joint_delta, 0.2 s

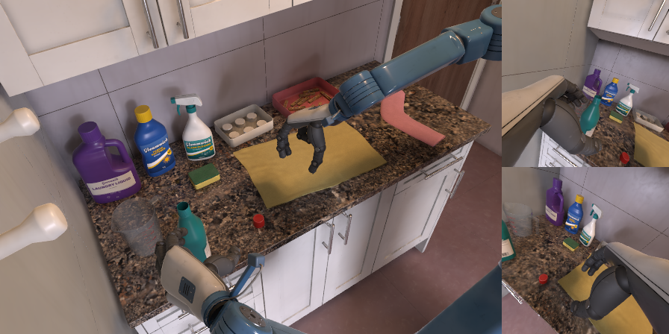R joints 89 -5 -94 85 -126 69 -91, 670 362 1109, -7 21 -97, 97 24 -1, 80, tips 21 16 177, 33 117 178, 9 117 178, -14 57 94, -30 55 84. L joints 3 25 67 113 65 -87 22, 509 721 1171, 64 -50 -58, -70 -69 -18, 99, tips 21 -7 177, 30 -126 178, 6 -127 178, -18 -127 173, -39 -130 154. Torso joints 489. Camera 31 828 1861, 64 -31 -70, -50 -86 -7

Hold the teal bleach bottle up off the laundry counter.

R443464511451447470482501t500500500i500500500m500500500r500500501l500499500 L513444520484487545510501t500500500i500500500m500500500r500500500l500500500 T501
